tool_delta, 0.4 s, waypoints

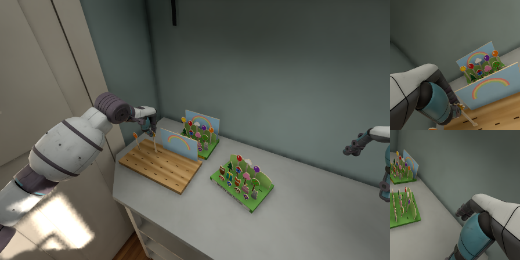R 444 361 305, 0 100 0, 13 0 99, 119, tips 21 -14 152, 30 130 154, 6 130 155. L -194 495 638, 6 99 15, -34 16 -93, 0, tips 21 -47 153, 25 -65 155, 9 -54 84. Base. Head 7 37. Camera 685, 0 61 80, 100 0 0

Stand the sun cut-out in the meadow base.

R500500500 L552479425499494507501t502488496i502512496m500500497 B500500500
